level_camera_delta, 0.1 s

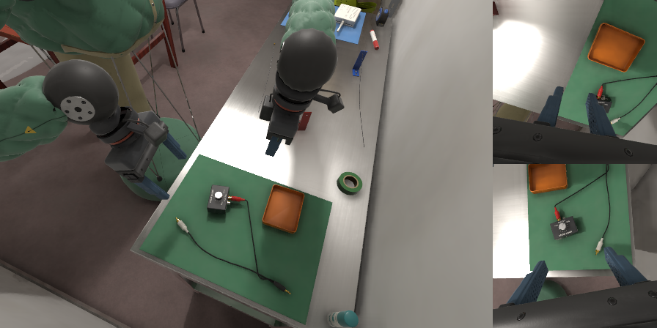R -132 436 257, 41 91 -7, -22 2 -98, 86. L 78 429 338, -11 99 2, -21 0 -98, 36. Camera 585, 4 84 55, 100 -5 0

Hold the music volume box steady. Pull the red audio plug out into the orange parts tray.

R529522506497494485500 L466522464500494503500
